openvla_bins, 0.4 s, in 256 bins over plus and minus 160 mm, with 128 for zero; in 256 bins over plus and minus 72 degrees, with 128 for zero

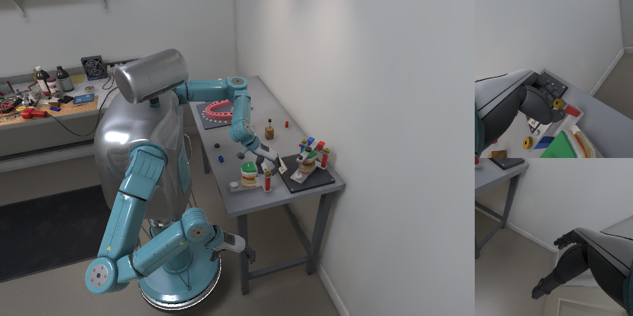R -18 317 944, -5 76 64, 100 1 7, 96, tips 15 -12 123, 21 106 124, 4 106 125. L 124 56 1234, 4 76 64, -100 3 3, 27, tips 15 -26 124, 24 -68 125, 6 -68 125. Base. Camera 963, -4 -76 -65

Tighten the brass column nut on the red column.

128 128 128 128 128 128 255 128 128 128 128 128 128 128 128 128 129 129 128 128 128 128 56 128 124 128 128 131 128 128 131 128 128 128 128
